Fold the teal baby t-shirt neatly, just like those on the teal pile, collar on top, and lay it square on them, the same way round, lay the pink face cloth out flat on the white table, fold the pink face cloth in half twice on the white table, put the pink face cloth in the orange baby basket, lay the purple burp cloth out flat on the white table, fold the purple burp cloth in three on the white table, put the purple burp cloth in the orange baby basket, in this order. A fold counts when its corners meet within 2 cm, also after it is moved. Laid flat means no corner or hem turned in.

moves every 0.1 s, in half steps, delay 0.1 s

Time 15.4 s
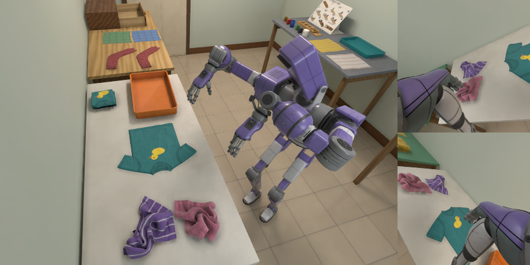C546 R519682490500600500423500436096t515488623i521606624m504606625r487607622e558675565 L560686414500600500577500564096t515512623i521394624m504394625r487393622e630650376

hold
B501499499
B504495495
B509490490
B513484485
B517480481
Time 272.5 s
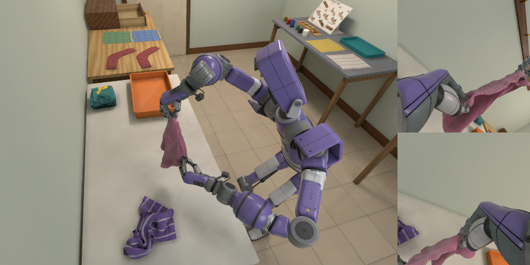C546 R486655419496600500400496502000t510537625i521549625m508553627r488547622e536636485 L502699402466498594594502534000t513459625i521448626m502452626r487454622e605701328

R497504505499486502500 L496484473486524503500e491550528
R497506505501486503500 L497482475485526505500
R498504503501488503500 L498478477486526507500
R498508503499486502500 L497480479484524506500
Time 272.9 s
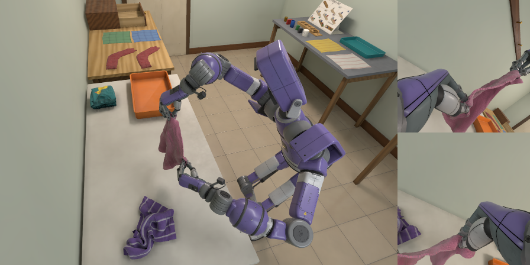C546 R486656420494600499401494492000t511537625i521549625m508553627r488547622e535637490 L502696396483507598599505516000t513459625i521448626m502452626r487454622e604712333

R497506505499486502500 L496480481481522507500
R496506507501486503500 L498482482480520509500
R497506505501486503500 L496482483481520511500
R498508503499486502500 L495484482482518510500
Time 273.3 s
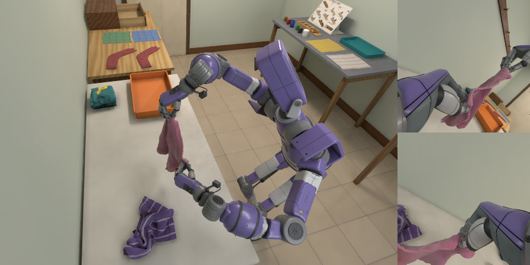C546 R485657421492600499402492482000t511537625i521549625m508553627r488547622e534640493 L502693392499519598599511499000t513459625i521448626m502452626r487454622e598709335

R497508505499486502500 L494484484482514510500
R497508505500488500500 L495486485482512510500
R497508505500488500500 L496488488481510511500
R496510502498488499500 L494490487481508511500
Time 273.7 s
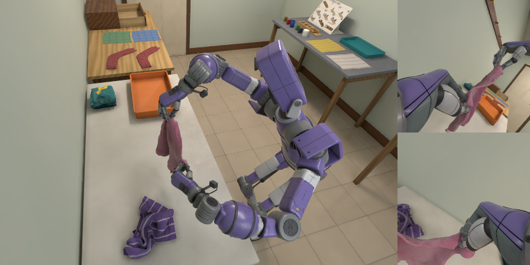C546 R484659422491600498404491472000t511537625i521550625m508553627r488547622e533642497 L502690388508532594598517486000t513459625i521448626m502452626r487454622e591704336

R494510501498488499500 L494490487481508511500
R494510501498488499500 L493488488481508514500
R494512501496488499500e499508516 L495488490480506516500
R493514503496490499500 L495488490479504515500
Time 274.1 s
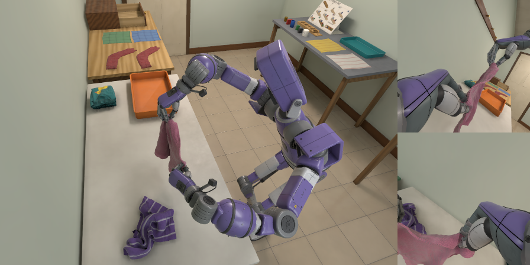C546 R483661422492600496407491464000t511537625i521550625m508553627r488547622e532644499 L500689386510546588595523477000t513459625i521448626m502452626r487454622e587700337

R493512503497490498500 L496490488479504515500
R494514501497488498500 L495490490479504517500
R493516500497488498500 L493492488478502519500
R492516502496488499500 L492490490478500519500
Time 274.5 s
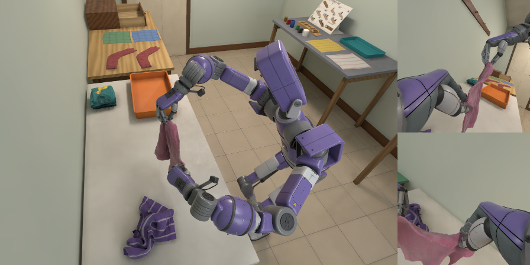C546 R482664423494600493410491457000t511537625i521550625m508553627r488547622e532647502 L499687383506559580591530471000t513459625i521448626m502452626r487454622e585696337

R490516501497490498500 L494490491479498517500
R490516501497490498500 L494492491479498517500e505482492
R490518501497488498500 L494494491479496517500
R492518502497488498500 L493494493480496516500
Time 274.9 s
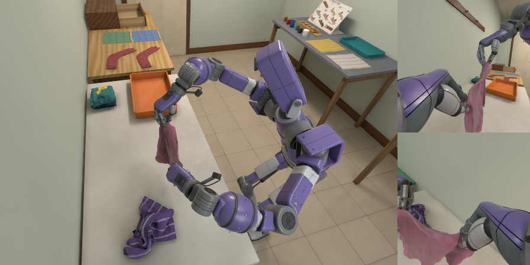C546 R480667423496599490413491451000t511537625i521550625m508553627r488547622e531650504 L497686381497571570587537466000t513459625i521448626m502452626r487454622e585693336

R492518502498488499500 L491496496480494516500
R490518501498488499500 L491496496480492516500
R488518500498488499500 L491496496481492514500
R487518501500488500500 L489498498482490512500
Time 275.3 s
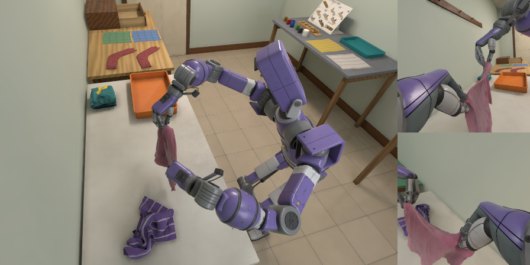C546 R478671423498599488418491443000t511537625i521550625m508553627r488547622e530654505 L495685379486580558584541464000t513459625i521448626m502452626r487454622e587691335

R487518501499488502500 L487498498482486512500
R487520501499488502500 L485500497483484511500
R487520501498488503500 L485498497483480511500
R486520503498488503500 L484500499482476510500
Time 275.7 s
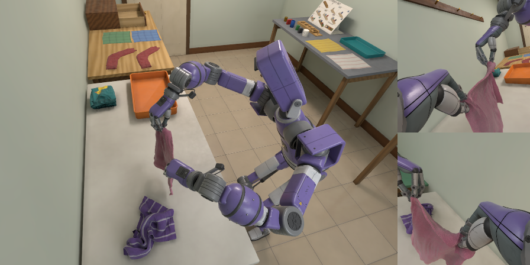C546 R476675423498599487423490437000t511537625i521550625m508553627r488547622e529657506 L492685378474585546583544466000t513459625i521448626m502452626r487454622e588689333

R484522502496488502500 L482500498482472510500
R484522502496486502500 L482500498483472508500
R483524501495486504500 L481500497483470508500
R482522502497488505500 L479498499481468507500
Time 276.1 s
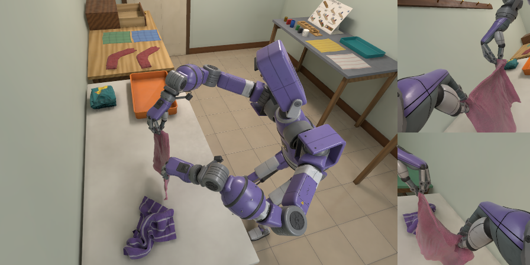C546 R473679423498599485430488430000t512537625i521550626m508553627r488547622e528661507 L488685377462588529586546476000t513458625i521448626m502452626r487454622e589687332

R483520501497488505500 L481500500482468505500m503511494
R486518500496488502500 L482500498485470505500e481488511
R490516501496492502500 L485500497489478502500e485488509
R493510500499496502500 L491498499493486500500
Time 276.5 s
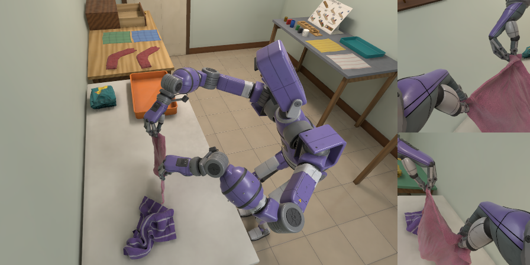C546 R469684423496598482437484424000t512537625i521550626m508553627r488547622e527665507 L484685376454588509588547490000t514458625i521448626m504452626r487454622e587685334

R496504499499498502500 L496498499497492501500
L498500499499496502500
L500502500
R502500501
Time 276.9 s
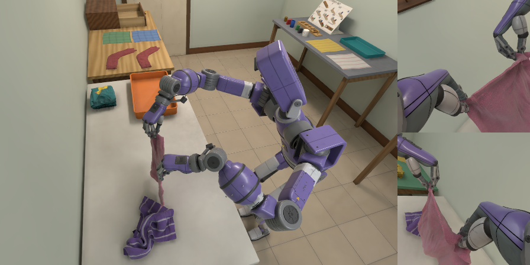C546 R468685423496598481438482423000t512537625i521550626m508553627r488547622e527667507 L482685375453588503588547495000t514458625i522448626m505452626r487454622e585684335

hold
hold
hold
hold
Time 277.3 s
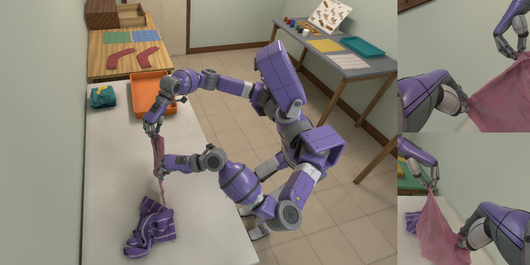C546 R468685423496598481438482423000t512537625i521550626m508553627r488547622e527667507 L482685375452588503588548495000t514458625i522448626m505452626r487454622e585684335

hold
hold
hold
hold
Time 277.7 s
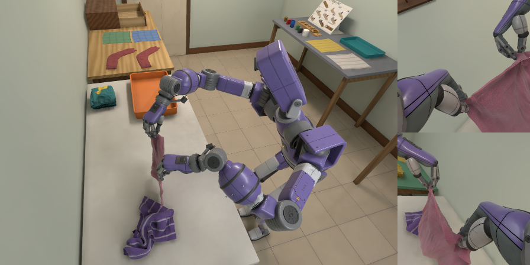C546 R468685423496598481438482423000t512537625i521550626m508553627r488547622e527667507 L482685375452588503588548495000t514458625i522448626m505452626r487454622e585684335

hold
hold
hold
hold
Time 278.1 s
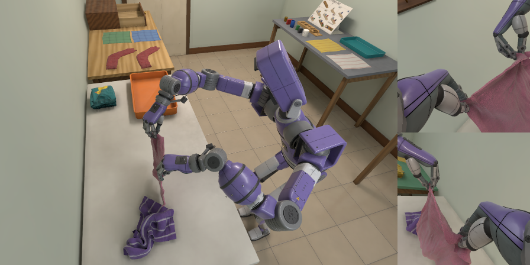C546 R468685423496598481438482423000t512537625i521550626m508553627r488547622e527667507 L482685375453588503588548495000t514458625i522448626m505452626r487454622e585684335

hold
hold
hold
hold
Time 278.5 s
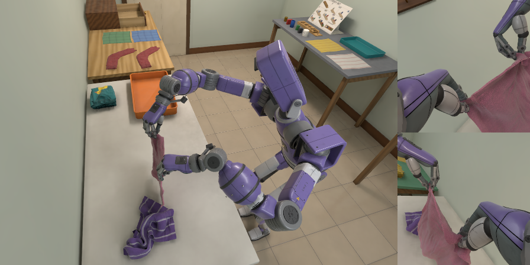C546 R468685423496598481438482423000t512537625i521550626m508553627r488547622e527667507 L482685375452588503588548495000t514458625i522448626m505452626r487454622e585684335

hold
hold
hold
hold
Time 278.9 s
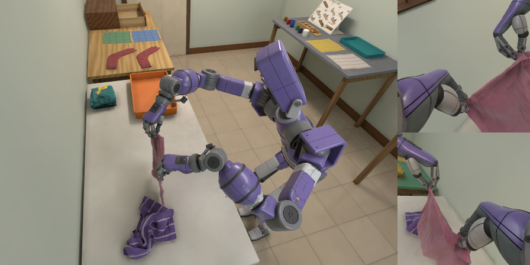C546 R468685423496598481438482423000t512537625i521550626m508553627r488547622e527667507 L482685375452588503588548495000t514458625i522448626m505452626r487454622e585684335

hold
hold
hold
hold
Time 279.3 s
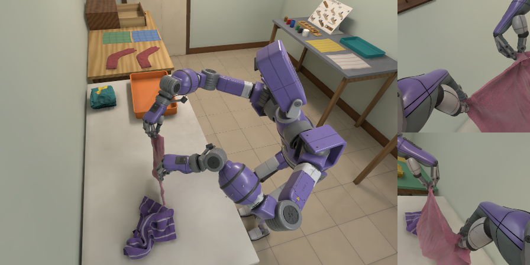C546 R468685423496598481438482423000t512537625i521550626m508553627r488547622e527667507 L482685375452588503588548495000t514458625i522448626m505452626r487454622e585684335

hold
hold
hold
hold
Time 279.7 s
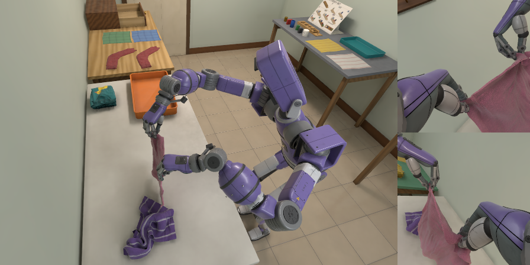C546 R468685423496598481438482423000t512537625i521550626m508553627r488547622e527667507 L482685375452588503588548495000t514458625i522448626m505452626r487454622e585684335

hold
B500498500
B500495500
B501489500
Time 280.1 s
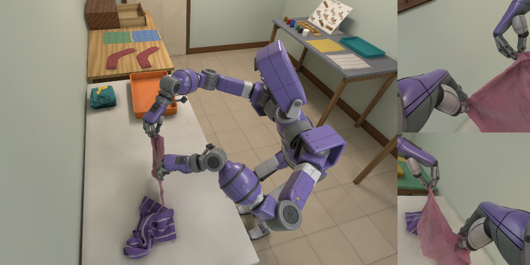C546 R468685424496598481438482423000t512537625i521550626m508553627r488547622e527667507 L482685376452588503588548495000t514458625i522448626m505452626r487454622e585684335

B501484500
B502479500
B502474499
B502470499
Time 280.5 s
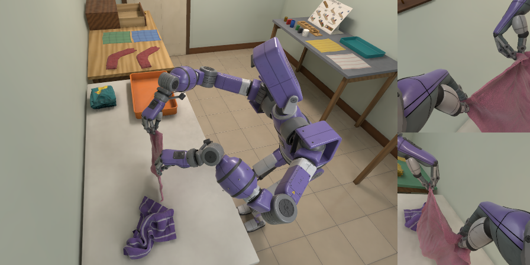C546 R466685430496598481438482423000t512537625i521550626m508553627r488547622e525667513 L480685382452588503588548495000t514458625i522448626m505452626r487454622e583684341

B502467500
B503465500
B503463500
B503461499
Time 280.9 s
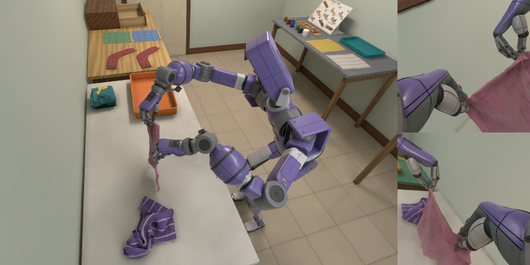C546 R461685444495598481438482423000t512537625i521550626m508553627r488547622e520667525 L475685395452588503588548494000t514458625i522448626m505452626r487454622e578684353

B503462499
B503463499
B502464500
B502466500
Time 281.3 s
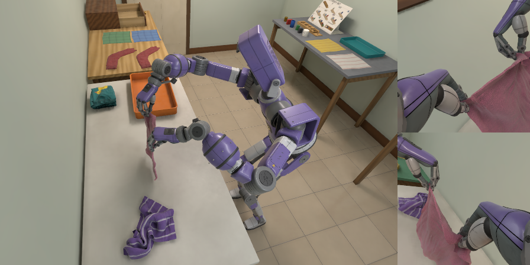C546 R455685459496598481438482424000t512537625i521550626m508553627r488547622e515667541 L469685411453588503588548494000t514458625i522448626m505452626r487454622e572684368

B502469500
B502472500
B502477500
B502482500
